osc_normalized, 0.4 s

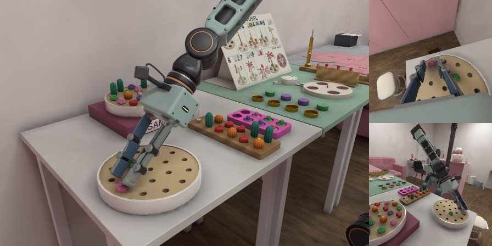R 427 526 68, -1 71 -70, 100 0 -1, 32. Camera 3 754 377, 68 -60 -41, -67 -74 -2

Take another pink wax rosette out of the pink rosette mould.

[-0.062, -0.404, 0.218, -0.426, 0.050, -0.254, 0.54]
